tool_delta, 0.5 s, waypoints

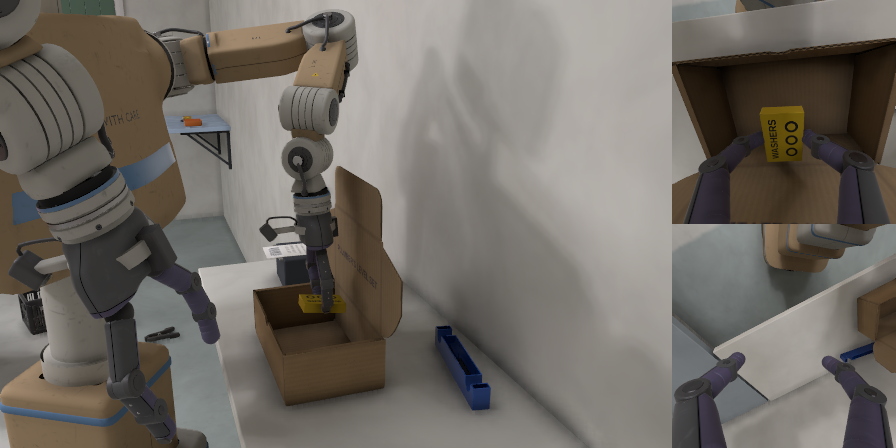R -126 257 437, 30 93 19, 15 -25 96, 89, tips 0 -53 146, 0 53 147. L -29 401 910, 7 100 -4, -25 6 97, 38, tips 0 27 145, 0 -28 146. Base. Camera 509, 0 29 96, 100 1 0

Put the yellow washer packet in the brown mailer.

R500500500500500500501t500500500i500500500 L484461579505485494486t500484495i500524492 B500500500
